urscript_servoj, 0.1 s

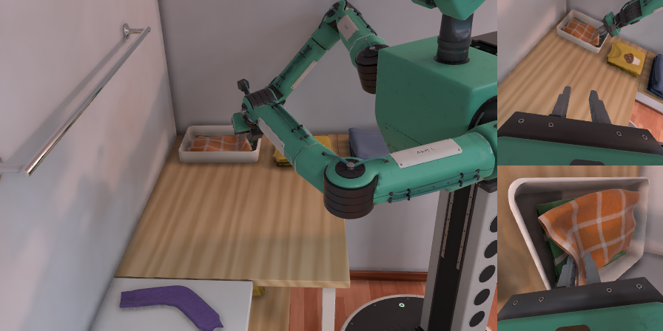R joints 71 114 -120 98 44 -10 -32, 265 -791 830, 50 -31 -81, 69 -43 59, 16. L joints 86 -7 -84 85 94 -53 -13, 449 -331 1103, -14 -68 -72, -98 20 0, 33. Torso joints 680. Base. Camera 1001 908 1807, -35 -79 -51, -90 43 -6
servoj([1.2435, 1.9810, -2.0999, 1.7037, 0.7697, -0.1732, -0.5537]) # right
rq_move(217) # right
servoj([1.4997, -0.1185, -1.4592, 1.4877, 1.6367, -0.9248, -0.2210]) # left
rq_move(178) # left
set_torso([0.680])
set_base([0.000, 0.000, 0.0000])

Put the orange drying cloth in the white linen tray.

servoj([1.1985, 1.9940, -2.0614, 1.7270, 0.7866, -0.1801, -0.5624]) # right
set_base([0.000, 0.000, 0.0001])
